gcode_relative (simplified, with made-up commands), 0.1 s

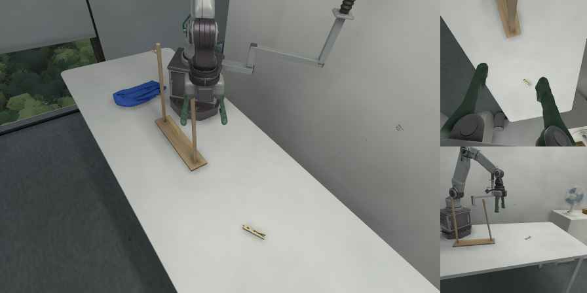R 397 101 1024, 2 5 -100, -23 97 5, 90. Camera 853 167 1444, -66 -2 -75, -15 98 10

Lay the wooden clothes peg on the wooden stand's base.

G91 G1 X13.6 Y12.0 Z-8.1 A0.4 B-0.5 C4.2 S88.9
